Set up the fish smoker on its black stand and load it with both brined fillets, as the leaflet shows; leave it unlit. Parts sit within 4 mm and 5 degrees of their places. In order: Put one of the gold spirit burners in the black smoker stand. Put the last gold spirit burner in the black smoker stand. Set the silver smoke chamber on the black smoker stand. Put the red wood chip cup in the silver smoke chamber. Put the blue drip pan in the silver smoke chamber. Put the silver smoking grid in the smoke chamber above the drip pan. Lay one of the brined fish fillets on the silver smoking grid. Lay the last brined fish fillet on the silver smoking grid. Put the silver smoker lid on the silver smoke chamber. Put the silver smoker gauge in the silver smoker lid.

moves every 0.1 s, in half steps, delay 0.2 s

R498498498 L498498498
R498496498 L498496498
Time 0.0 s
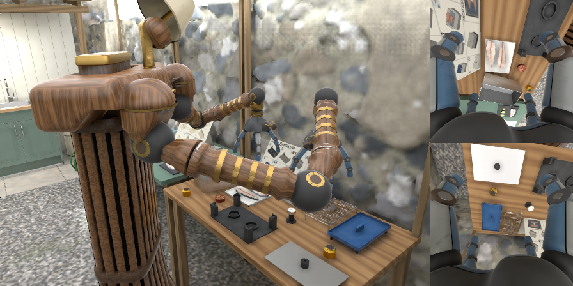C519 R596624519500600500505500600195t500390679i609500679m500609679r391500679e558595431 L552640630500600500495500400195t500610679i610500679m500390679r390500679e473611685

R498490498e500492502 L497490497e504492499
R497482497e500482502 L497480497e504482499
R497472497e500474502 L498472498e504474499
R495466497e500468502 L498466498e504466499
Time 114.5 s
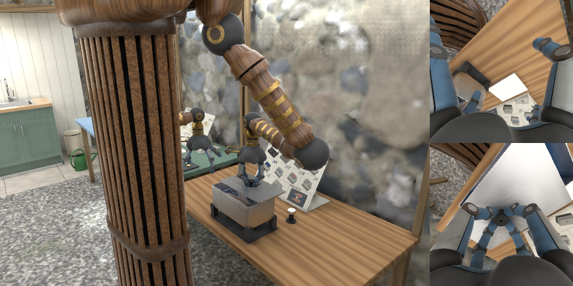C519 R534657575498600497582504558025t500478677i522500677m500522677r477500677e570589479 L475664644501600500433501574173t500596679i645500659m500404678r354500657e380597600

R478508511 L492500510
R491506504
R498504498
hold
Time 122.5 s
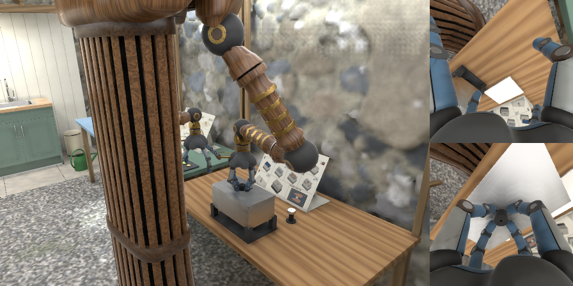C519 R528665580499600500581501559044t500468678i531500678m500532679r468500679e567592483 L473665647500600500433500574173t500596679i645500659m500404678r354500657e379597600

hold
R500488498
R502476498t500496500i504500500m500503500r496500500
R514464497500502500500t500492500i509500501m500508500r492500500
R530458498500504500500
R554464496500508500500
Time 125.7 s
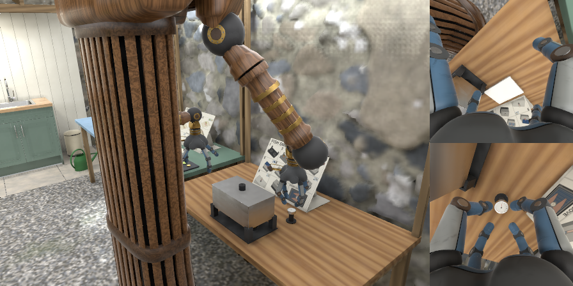C519 R587684578500600500594500535059t500461678i540500679m500540679r460500679e572587478 L473665647500600500433500574173t500596679i645500659m500404678r354500657e379597600

R500524498
R500542498500502500500
R500552498
R500548498e494506518
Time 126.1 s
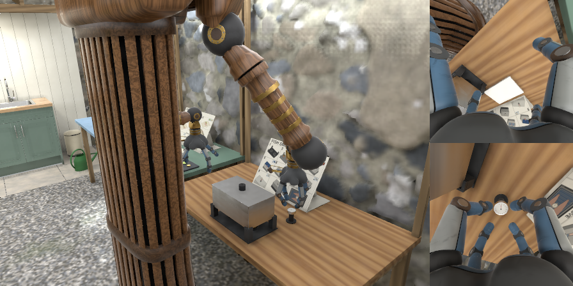C519 R587690578500600500594500535059t500461678i540500679m500540679r460500679e571589480 L473665647500600500433500574173t500596679i645500659m500404678r354500657e379597600

R500536498
R500524498
R498512498
R498504498
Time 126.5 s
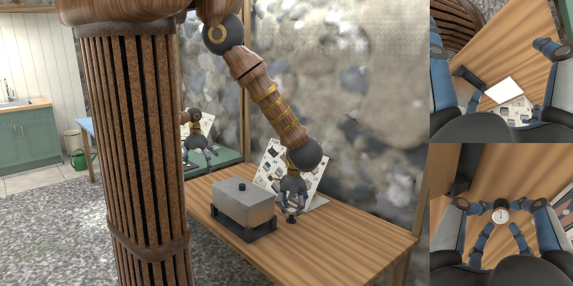C519 R587699578500600500594500534059t500461678i540500679m500540679r460500679e569590483 L473665647500600500433500574173t500596679i645500659m500404678r354500657e379597600

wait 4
R500498498
R502498498
hold
hold
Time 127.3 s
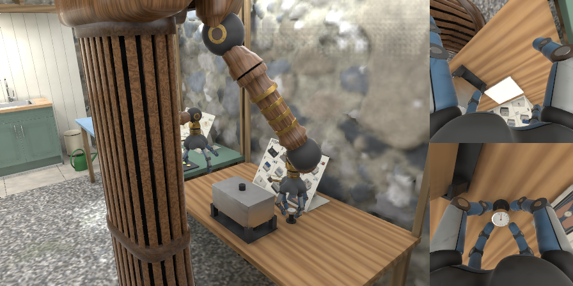C519 R587699578500600500594500534059t500461678i540500679m500540679r460500679e569590483 L473665647500600500433500574173t500596679i645500659m500404678r354500657e379597600

hold
Rt500505500i494500500m500495500r506500500
Rt500510500i488500500m500489500r511500500
Rt500511500i487500500m500488500r512500500
Rt500502500i497500499m500498499r502500499
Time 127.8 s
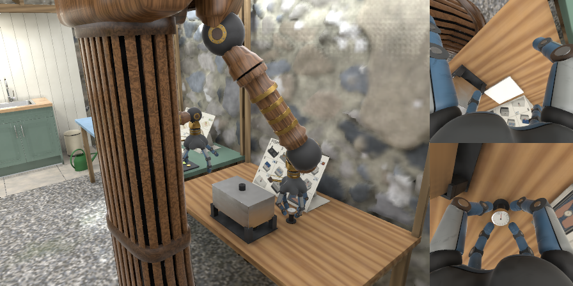C519 R587699578500600500594500534052t500465679i536500679m500536679r464500679e569590483 L473665647500600500433500574173t500596679i645500659m500404678r354500657e379597600

Rt500508496i486500493m500487494r514500494
Rt500518491i473500485m500474486r527500485
Rt500528484i460500474m500461475r540500474
Rt500529482i458500471m500460473r542501471
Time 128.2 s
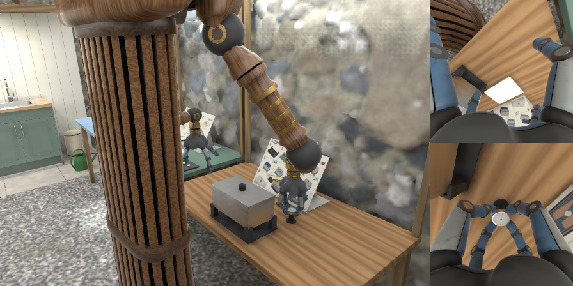C519 R587699578500600500594500534035t500472677i527500677m500527677r472499677e569590483 L473665647500600500433500574173t500596679i645500659m500404678r354500657e379597600

hold
Rt500528483
hold
hold
R498486498
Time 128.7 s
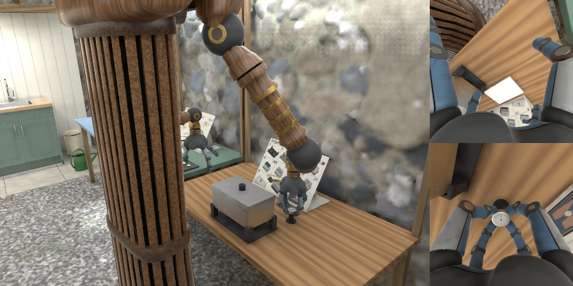C519 R587699578500600500594500534034t500473677i526500677m500527676r473500677e569590483 L473665647500600500433500574173t500596679i645500659m500404678r354500657e379597600

R498470498
R500448498
R496428499
R485412499e520484479
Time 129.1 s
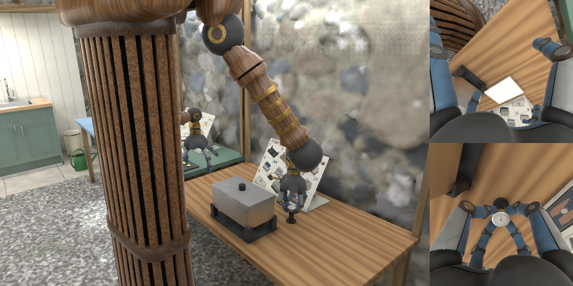C519 R587693578500600500594500534034t500473677i526500677m500527676r473500677e570589481 L473665647500600500433500574173t500596679i645500659m500404678r354500657e379597600

R473406498e520482481
R453410500e511490485
R436416500e502496491
R422422501498498502500
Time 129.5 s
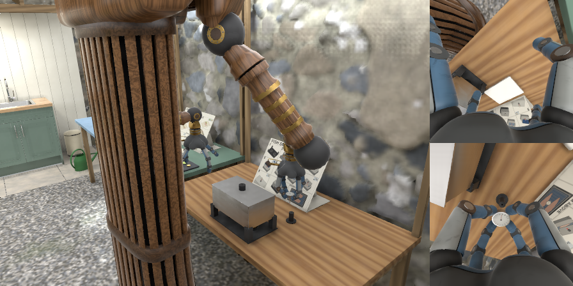C519 R582673578501600501594499534034t500473677i526500677m500527676r473500677e573586475 L473665647500600500433500574173t500596679i645500659m500404678r354500657e379597600

R416426502
R410434501498498500500
R406442502498498500500
R400452501
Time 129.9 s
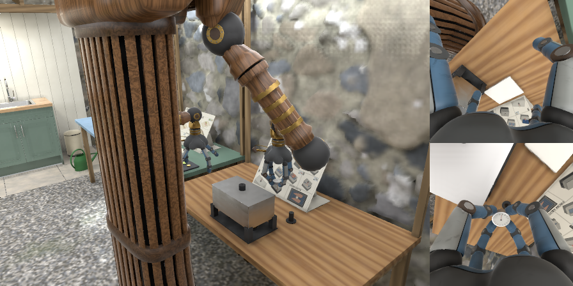C519 R561655579501600501593499536034t500473677i526500677m500527676r473500677e571587474 L473665647500600500433500574173t500596679i645500659m500404678r354500657e379597600

R398460502498498502500
R398470502
R402480501
R420490499500498500500
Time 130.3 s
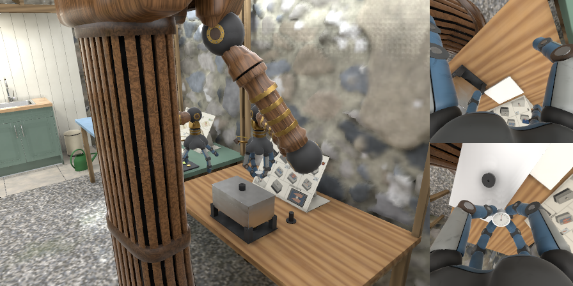C519 R542648579500600500593500536034t500473677i526500677m500527676r473500677e566591479 L473665647500600500433500574173t500596679i645500659m500404678r354500657e379597600

R442500498
R467506499
R485508499
hold
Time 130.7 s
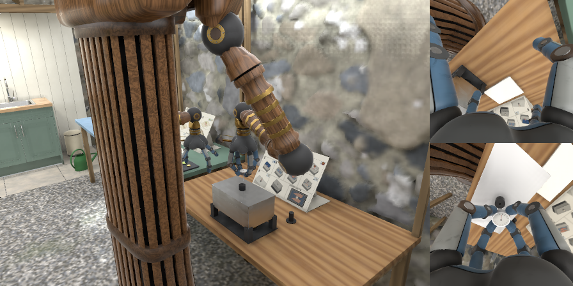C519 R529648580500600500593500537034t500473677i526500677m500527676r473500677e562594482 L472665647500600500433500574173t500596679i645500659m500404678r354500657e379597600

hold
hold
R499502496
R499506496
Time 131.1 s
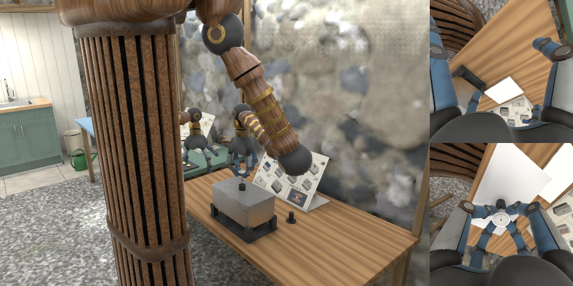C519 R528648580500600500593500537034t500473677i526500677m500527676r473500677e562594482 L473665647500600500433500574173t500596679i645500659m500404678r354500657e379597600

R500508498i460499472
R500508498
R499510496
R499510496
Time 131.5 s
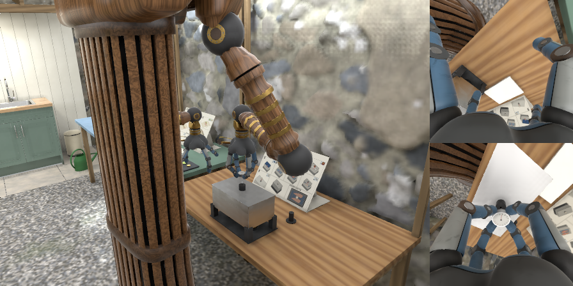C519 R528650580500600500593500537034t500473677i526500677m500527676r473500677e562594482 L473665647500600500433500574173t500596679i645500659m500404678r354500657e379597600

R500510498
R500510498
R500510498
R500510498
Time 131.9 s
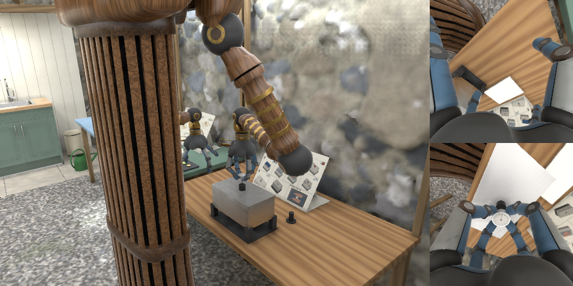C519 R528653580500600500593500537034t500473677i526500677m500527676r473500677e562594482 L473665647500600500433500574173t500596679i645500659m500404678r354500657e379597600

R498510498
R498510498
R500510498
R500508498
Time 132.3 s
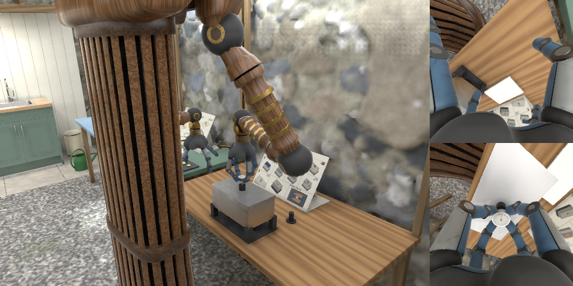C519 R528655580500600500593500537034t500473677i526500677m500527676r473500677e562594481 L473665647500600500433500574173t500596679i645500659m500404678r354500657e379597600

R500508498
R500510498
R499510496
R499510496
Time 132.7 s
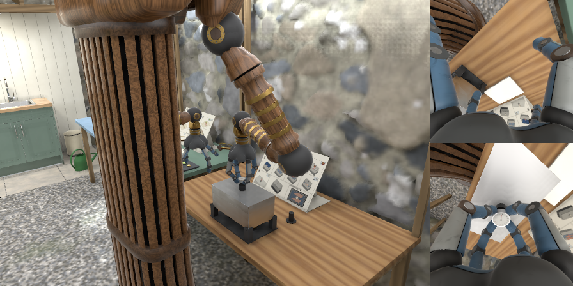C519 R528657580500600500593500537034t500473677i526500677m500527676r473500677e562594481 L473665647500600500433500574173t500596679i645500659m500404678r354500657e379597600

R498510498
R498510498
R500510498
R500508498
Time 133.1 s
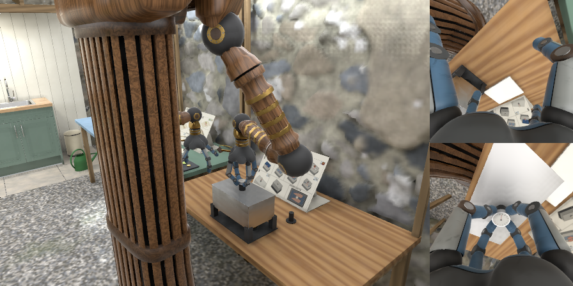C519 R528660580500600500593500537034t500473677i526500677m500527676r473500677e562594481 L473665647500600500433500574173t500596679i645500659m500404678r354500657e379597600

R500506498
hold
R500498498
hold
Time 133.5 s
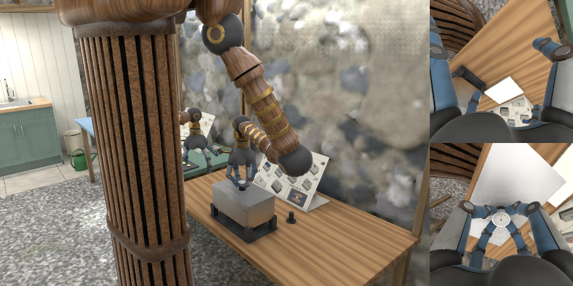C519 R528661580500600500593500537034t500473677i527500677m500527676r473500677e562594481 L473665647500600500433500574173t500596679i645500659m500404678r354500657e379597600

R500500498
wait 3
Rt500526484i461498474m501463475r540501473
Rt500513493i480499489m501481490r521501489
Rt500499500i499500500m500499500r501500500
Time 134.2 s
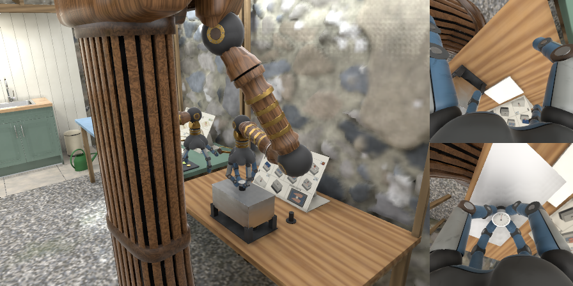C519 R528661580500600500593500537034t500473677i527500677m500527676r473500677e562594481 L473665647500600500433500574173t500596679i645500659m500404678r354500657e379597600

Ri501500500m500501500r499500500
Rt500499500i501500500m500501500r499500500
Rt500499499i501500499m500502499r499500499
Rt500497500i502500500m500503500r498500500
Rt500497500i503500500m500503500r497500500
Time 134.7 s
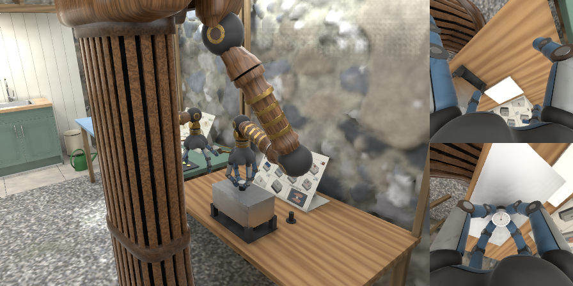C519 R528661580500600500593500537040t500470677i529499678m500529677r470500678e562594481 L473665647500600500433500574173t500596679i645500659m500404678r354500657e379597600

Rr497500500
Ri504500500m500502500r497500500
Rt500498501i504501501m500503501r497500501
Rt500497501m500504502r497500501
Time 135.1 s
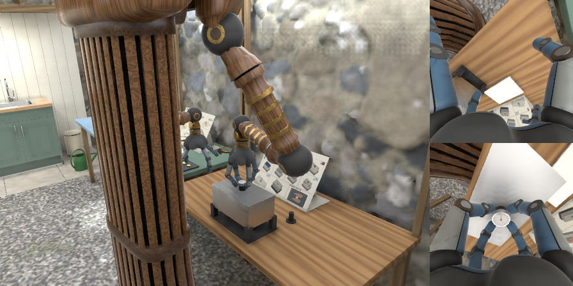C519 R528661580500600500593500537045t500467677i532499678m500532677r467500677e562594481 L473665647500600500433500574173t500596679i645500659m500404678r354500657e379597600

Ri503500501r497500501
Rt500498501m500503501
hold
Ri501500500
R499492496
R499480496
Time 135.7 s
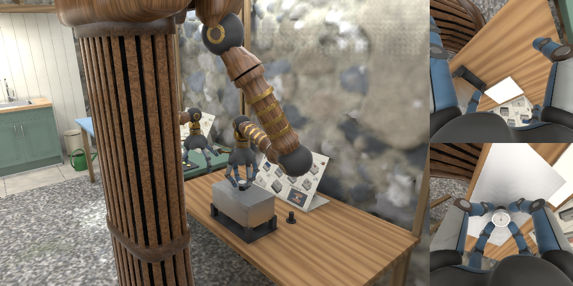C519 R528661580500600500593500537053t500464679i536500679m500536679r464500678e562594481 L473665647500600500433500574173t500596679i645500659m500404678r354500657e379597600

R503466495
R508452492
R523448485
R543454472
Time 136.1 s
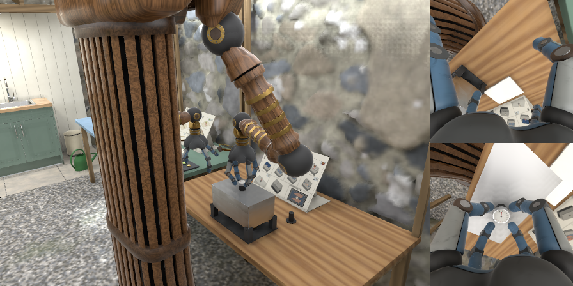C519 R529655579500600500593500537053t500464679i537500679m500537679r464500678e563594480 L473665647500600500433500574173t500596679i645500659m500404678r354500657e379597600

R561470462
R576486453
R585494447
R587496446
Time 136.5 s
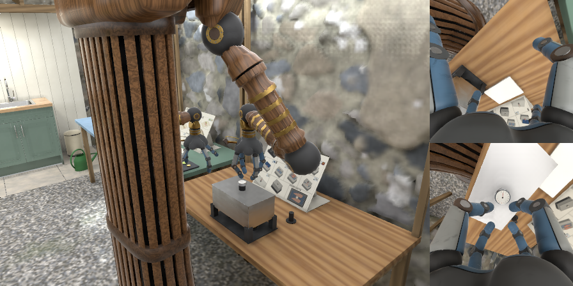C519 R540647573500600501593500537053t500464679i537500679m500537679r464500678e569588471 L473665647500600500433500574173t500596679i645500659m500404678r354500657e379597600

R580496452
R571496458
R552496468
R534498478
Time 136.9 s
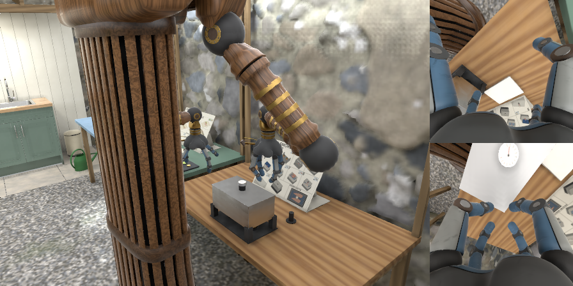C519 R558646562499600501593500537053t500464679i537500679m500537679r464500678e575579458 L473665647500600500433500574173t500596679i645500659m500404678r354500657e379597600

R518498488
hold
hold
hold
